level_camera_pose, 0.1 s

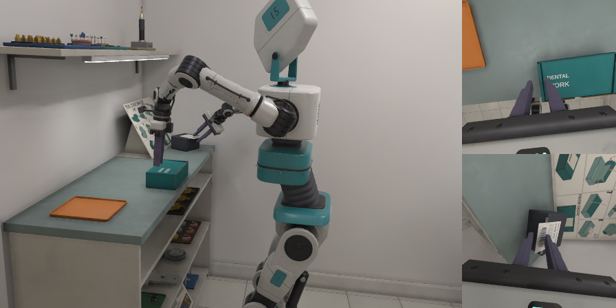R -163 469 2279, -62 67 42, -55 -74 38, 28. L -266 434 1605, -7 100 1, 12 0 99, 30. Base. Camera 547, 1 24 97, 100 -4 0
R459617820438567542445426538028 L434608651493600501512500599030 B500500500

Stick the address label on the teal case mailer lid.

R459617820439567542445426538000
